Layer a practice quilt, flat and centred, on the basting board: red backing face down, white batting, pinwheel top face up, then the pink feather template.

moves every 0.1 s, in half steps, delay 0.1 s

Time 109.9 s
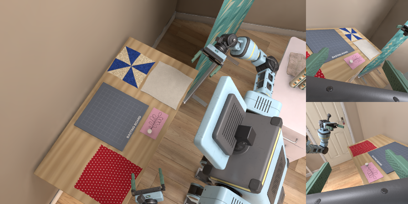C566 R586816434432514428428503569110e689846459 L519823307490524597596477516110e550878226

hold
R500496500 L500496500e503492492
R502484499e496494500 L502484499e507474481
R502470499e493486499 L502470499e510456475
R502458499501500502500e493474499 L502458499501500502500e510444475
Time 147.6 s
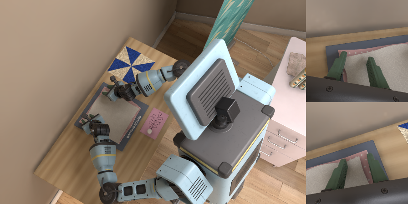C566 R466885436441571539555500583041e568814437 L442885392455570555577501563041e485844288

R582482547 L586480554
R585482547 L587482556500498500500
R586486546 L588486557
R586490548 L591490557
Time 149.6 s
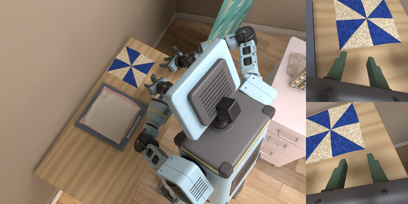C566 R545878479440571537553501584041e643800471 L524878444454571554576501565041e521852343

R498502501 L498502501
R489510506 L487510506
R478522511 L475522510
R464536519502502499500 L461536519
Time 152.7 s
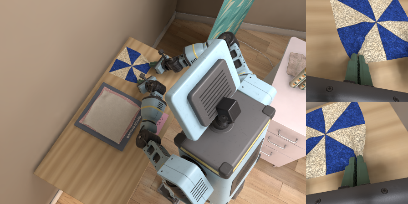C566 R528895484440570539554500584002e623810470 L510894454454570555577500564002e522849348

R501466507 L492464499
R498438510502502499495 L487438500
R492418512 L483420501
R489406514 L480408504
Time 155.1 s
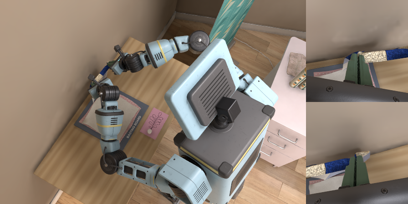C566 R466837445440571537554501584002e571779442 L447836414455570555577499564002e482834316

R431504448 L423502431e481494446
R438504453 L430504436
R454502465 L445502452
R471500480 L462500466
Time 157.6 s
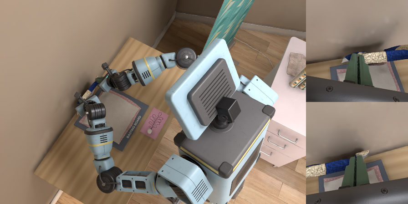C566 R459846426440570538554500584002e562784431 L440845395455571554576500564002e482840296

R571562476 L561560458
R571562476 L562560459
R572564475 L564562458e535536451
R572564475 L565564457
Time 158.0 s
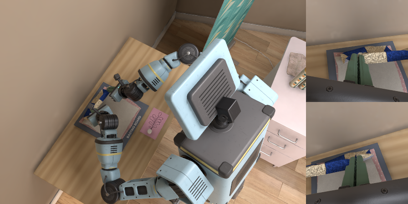C566 R473859419440570538554500584002e565787436 L454858388455571554577500564002e488848285

R573564476 L564564458
R572566477 L562566459
R569568477 L560564459
R565568478e497534497 L555566460
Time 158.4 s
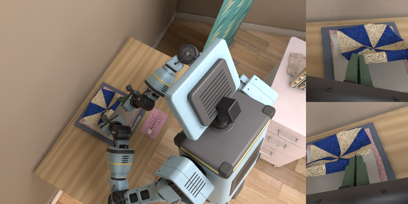C566 R488873411440570538554501584002e566794438 L469872381455571554577500564002e496854274

R556560483 L546560465
R547552488 L540552470
R535538495 L526536478
R524524501 L515524483
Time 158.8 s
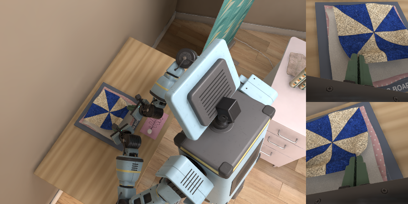C566 R498885405440570538554501584002e565801436 L480884375455571554577499564002e503857268

R515512506
L498504491
hold
hold
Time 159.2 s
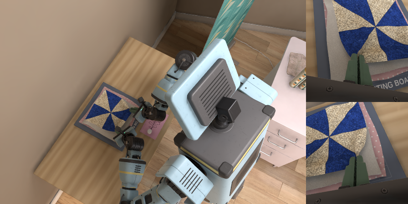C566 R500887405440570538554501584002e565802436 L481886374455571554577500564002e504857267

R506508508 L495506491
R508514506503504497500 L498512488
R511520504 L500520484497496503500
R514524501502504496536 L500524482497496503536
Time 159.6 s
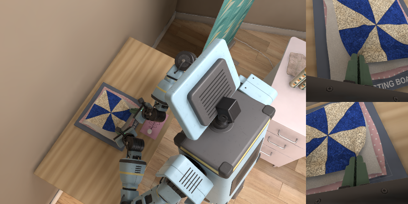C566 R501889404440571538554500584002e565804435 L482889373454571554576500565002e505858266

R514522504 L500520482
R513516510 L498514481
R511510507 L501508486
R512510508e509514511 L501508486e507500486
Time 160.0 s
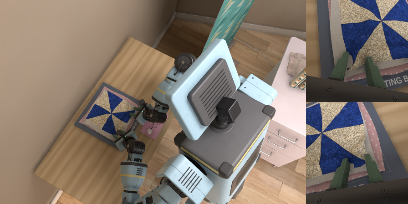C566 R503892405441570540555499583037e566806435 L482891370453570553576501565038e506857263

R512510511e514518517 L500506484e507500486
R513508513502500496496e514516517 L499504483497500500495
R510500512 L497496487
R506490511 L495486497
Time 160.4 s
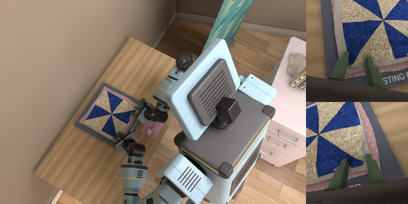C566 R504892406441571540555499584034e568808438 L482891367453571553576501565033e506857261

R494472508 L489470509
R476460502 L482458522
R457472504 L469470535
R445490509 L457492543
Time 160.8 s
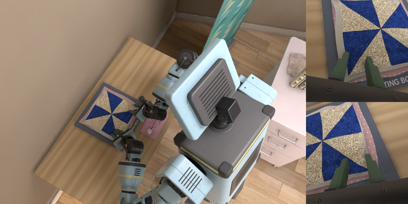C566 R499886407442571540555498583033e567804438 L478884372453571553576501565033e502856266

R449510511 L461512537
R464524509 L472524526
R487526506 L488526504
R509522505 L503520487
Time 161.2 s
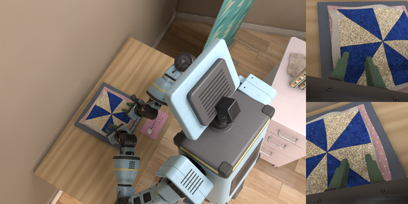C566 R492889409442571540555498583033e565807435 L471888377453571553576501565033e501857271

R533512506 L514514470
R552504507 L523506455
R560500508 L527500447e515486446
R563498508 L528496443e516482443
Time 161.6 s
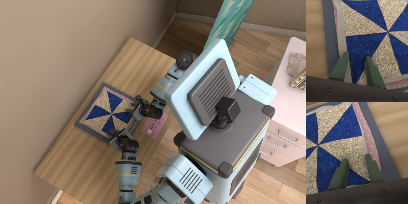C566 R501891411442571540555498583033e569807440 L476890368453571553576501565033e503855262

R558486507 L521484447e507476448
R549474504500498500517 L512472454500498500512
R544464487500494500500 L493452457500494500500
R542458466500488500500e504466507 L476436455499490498500
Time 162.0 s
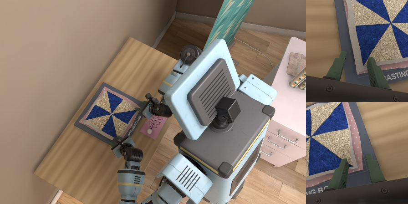C566 R513886410441571539553498585050e574803446 L478883357452571552574501567045e503848251

R546462442499482498500 L461434449500484500500
R551468427499476498500 L452442444500480500500
R558478419500472500500 L447456438498476501500
R560486415500468500500 L444466435498474501500
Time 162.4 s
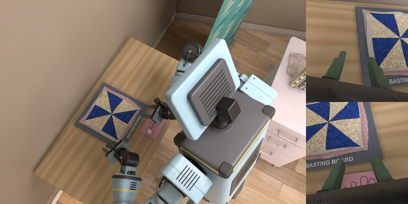C566 R524878395435571527538499593050e572799445 L468870345445571544564501577045e498835243

R561492414500468500500 L443476433500474500500e495440463
R559492418500470500500 L445478436500476500500
R545494435499476498500 L458484449500480500500
R530496458499482498500 L473488467500486500500
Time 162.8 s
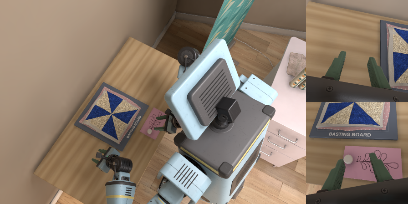C566 R537876378431571512516499599050e567801439 L457865332438571534549501587045e497821236

R516500479 L486494486498492501500
hold
hold
L500500500
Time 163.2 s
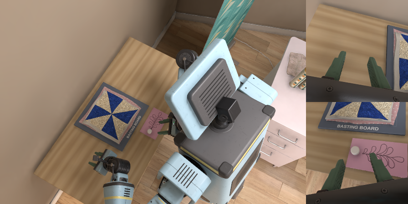C566 R539876375431572510513499599050e566802438 L455865330437571532546502589045e497820236

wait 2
R487514500
R474530500500498500500
R463546499500498503500e494518489
R455556498
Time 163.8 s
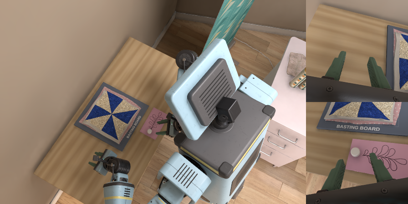C566 R535881375431571509512499599050e566804436 L455865330437571532546502589045e497820235

R458554499498498501500
R466542502
R476528502
R486518501e508520504
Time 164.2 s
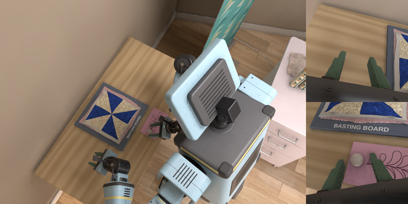C566 R526891376430571508511499599050e565809434 L455865330437571532546502589045e497820235

Re508518506
R498502501
hold
R500498500500500500460
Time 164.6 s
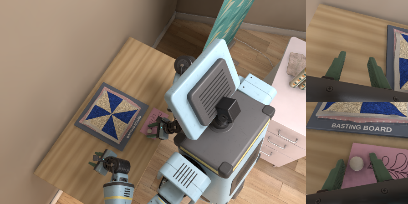C566 R525893376430571508511500599050e566812435 L455865330437571532546502589045e496820235

R500500500500500500460
R500500500500500500460
R500500500500500500466
hold
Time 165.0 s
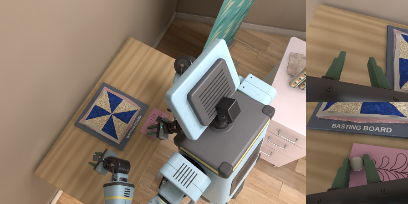C566 R525893376430571508511500599025e566811435 L455865330437571532546502589045e496820235

hold
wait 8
R500490500
R499478498
R493462501
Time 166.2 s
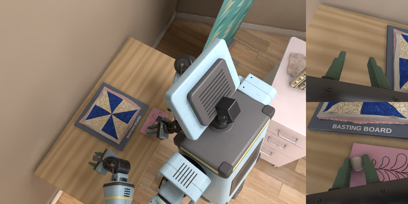C566 R525891375430571508511500599024e566810436 L455865330437571532546502589045e496820235

R485450504
R468446508
R448452509
R428466510
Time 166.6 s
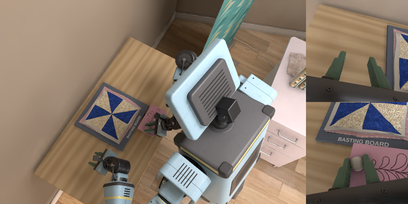C566 R518880377430571508511500599024e566800437 L455865330437571532546502589045e496820235

R413480514
R406490515
R405496516
R405496516e484490474
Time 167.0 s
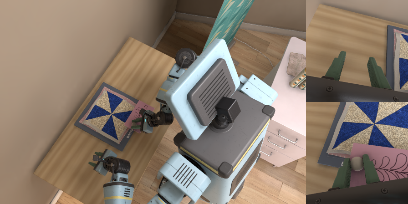C566 R497877380430571508511500599024e564797434 L455865330437571532546502589045e496820235

R405498516e482494468
R406502515e481502467
R412510515
R423520514e488540473
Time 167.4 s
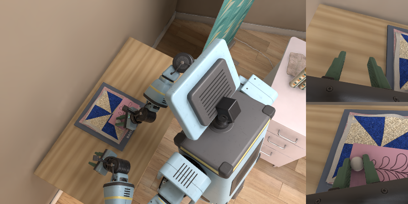C566 R477878384430571508511500599024e559797427 L455865330437571532546502589045e496820235

R436528511e496562480
R455538508e500566482
R469538507501500502500
R483532501
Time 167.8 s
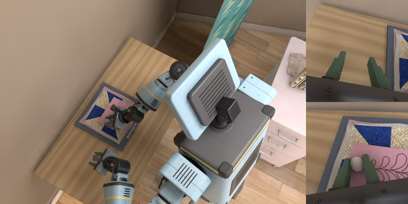C566 R466885386430571508511500599024e558809422 L455865330437571532546502589045e496820235

R493526501
R500518500500500500500
R500510500e506516501
hold
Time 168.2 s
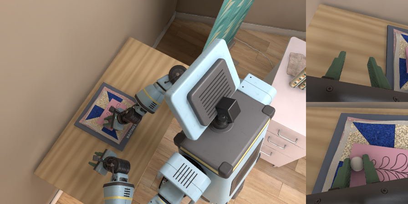C566 R465889386430571508511500599024e559813420 L455865330437571532546502589045e496820235

hold
hold
R502500499500500500523
hold
hold
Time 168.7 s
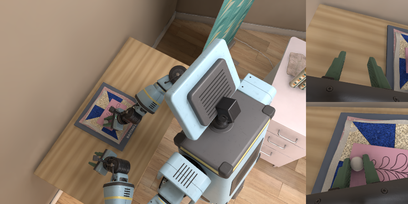C566 R465889386430571508511500599033e559814420 L455865330437571532546502589045e496820235

hold
hold
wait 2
R503494500
R508486501
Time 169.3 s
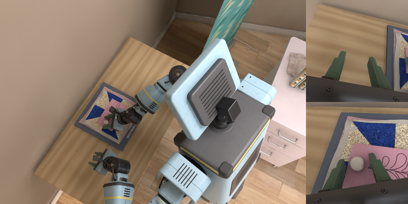C566 R465889386430571508511500599047e559813421 L455865330437571532546502589045e497820235

R518472500
R528458500
R540444508
R551436518
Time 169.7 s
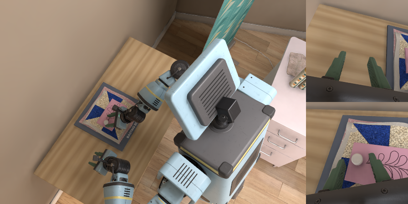C566 R471880386429570508511500599047e561807428 L455865330437571532546502589045e497820235

R560432526
R565430532
R566428534
R562432532
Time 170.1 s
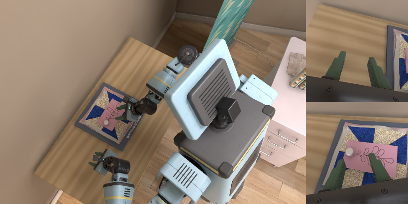C566 R485864393429570508511500599047e570794442 L455865330437571532546502589045e497820235

R549448525
R532464517
R515482509
hold
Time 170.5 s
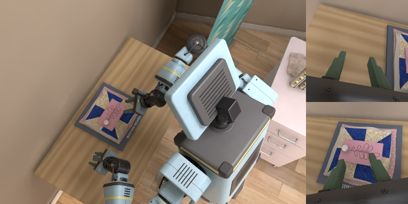C566 R493855397429570508511500599047e576787448 L455865330437571532546502589045e497820235

R500500500
R500500500
hold
hold
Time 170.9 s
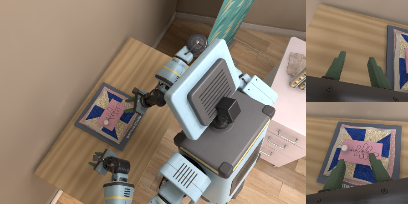C566 R493855397430571508511500599047e576787448 L455865330437571532546502589045e496820235

hold
hold
hold
hold
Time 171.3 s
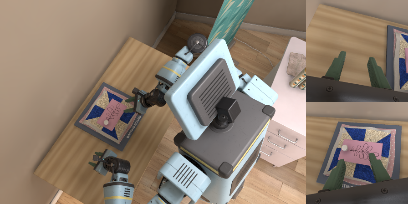C566 R493855397430571508511500599047e576787448 L455865330437571532546502589045e496820235

done
